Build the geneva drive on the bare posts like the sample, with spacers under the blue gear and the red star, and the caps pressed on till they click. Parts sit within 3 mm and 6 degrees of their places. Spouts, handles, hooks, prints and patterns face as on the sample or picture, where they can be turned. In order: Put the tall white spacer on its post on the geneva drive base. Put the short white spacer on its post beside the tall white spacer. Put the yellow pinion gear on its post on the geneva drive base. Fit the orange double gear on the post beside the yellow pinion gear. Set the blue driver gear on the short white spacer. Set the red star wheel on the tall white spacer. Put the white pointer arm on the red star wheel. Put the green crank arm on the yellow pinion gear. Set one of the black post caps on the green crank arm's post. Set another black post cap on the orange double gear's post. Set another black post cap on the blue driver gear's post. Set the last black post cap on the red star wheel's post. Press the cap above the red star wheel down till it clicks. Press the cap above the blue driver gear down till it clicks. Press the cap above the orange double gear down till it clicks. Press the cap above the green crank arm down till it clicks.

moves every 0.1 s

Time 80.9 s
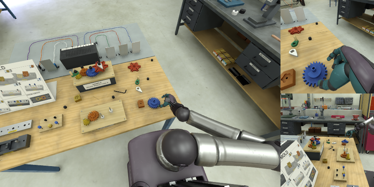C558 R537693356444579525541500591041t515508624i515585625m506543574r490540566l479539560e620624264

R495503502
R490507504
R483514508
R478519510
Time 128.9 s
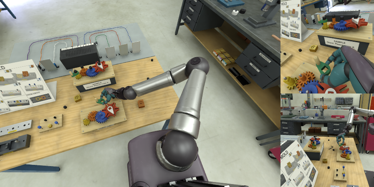C558 R439680349439571465450500587017t515524624i515568625m506545563r490543556l478542551e563605350

R473499475500475500500
R473499475500475500500
R473499475500475500500
R473499475500475500500
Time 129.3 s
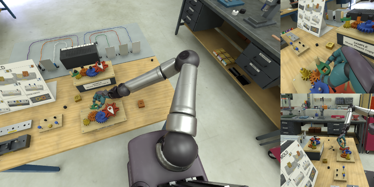C558 R430681340452571449427500569017t515524624i515568625m506545563r490543556l478542551e550598352

R473499474500475500500
R473499474500475500500
R472499474500475500500
R472499474500476500500
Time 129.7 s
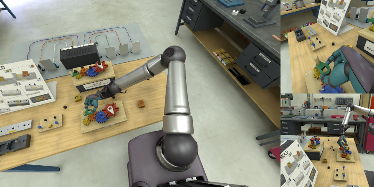C558 R421681331468571437411500545017t515524624i515568625m506545563r490543556l478542551e535594353

R474500475500477500500e452499497
R478502478500480500500e456502496
R484505483500485500500
R491508490500491500500
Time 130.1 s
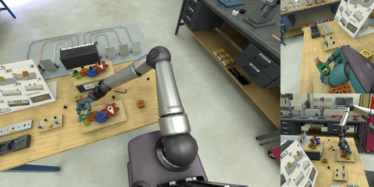C558 R414682323485571431402500522017t515524624i515568625m506545563r490543556l478542551e520594352

R496507495
hold
hold
R501500499
